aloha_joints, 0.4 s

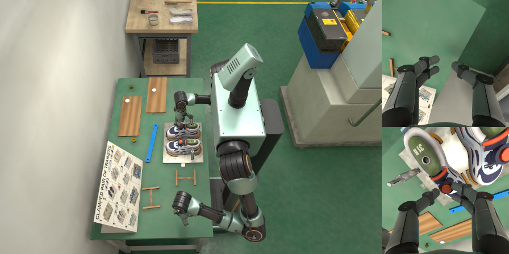R joints -26 15 131 14 -104 -50, 273 -275 1002, 0 -1 -100, 50 87 0, 22, tips 0 -20 146, 12 20 146, -12 19 146. L joints -27 29 134 26 -103 -50, 267 296 1021, 0 0 -100, -33 94 0, 23, tips 0 20 145, 12 -19 146, -12 -19 147. Torso joints 928. Base. Camera 257 611 2323, -3 -54 -84, -100 2 2
[-0.479, 0.498, 2.346, 0.449, -1.789, -0.880, 0.18, 0.000, 0.020, 0.145, 0.012, -0.019, 0.146, -0.012, -0.019, 0.147, -0.448, 0.270, 2.292, 0.243, -1.819, -0.867, 0.17, 0.000, -0.020, 0.146, 0.012, 0.020, 0.146, -0.012, 0.019, 0.146, 0.928, 0.000, 0.000, 0.000]

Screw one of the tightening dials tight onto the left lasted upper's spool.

[-0.479, 0.499, 2.346, 0.449, -1.789, -0.880, 0.18, 0.000, 0.021, 0.145, 0.012, -0.019, 0.146, -0.012, -0.019, 0.146, -0.436, 0.299, 2.341, 0.275, -1.875, -0.834, 0.17, 0.000, -0.021, 0.146, 0.012, 0.019, 0.146, -0.012, 0.020, 0.146, 0.928, 0.000, 0.000, 0.000]
